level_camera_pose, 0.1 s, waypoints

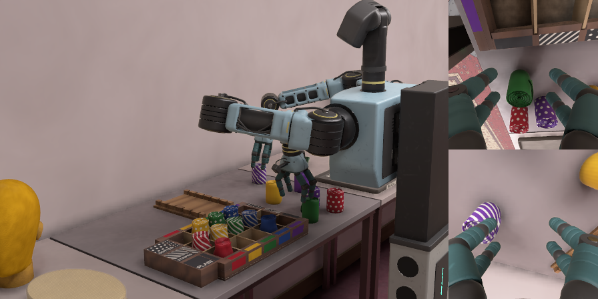R 121 611 2131, -16 99 3, -22 -1 -97, 66, tips 19 -41 131, 19 41 131, -19 41 131, -19 -41 131. L 212 610 1775, 11 99 11, -69 0 72, 65, tips 19 41 132, 19 -41 131, -19 -41 131, -19 41 131. Base. Camera 1536, 0 25 97, 100 2 0
R530653783484599503478499403066t500500500i500500500m500500500r500500500 L553653694511599511431500572065t500500500i500500500m500500500r500500500 B500500500

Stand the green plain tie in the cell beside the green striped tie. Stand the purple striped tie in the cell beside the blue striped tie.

R530654802483598508461500408066t500501500r500499500 L565654703514598513432500573066t500501500r500501499
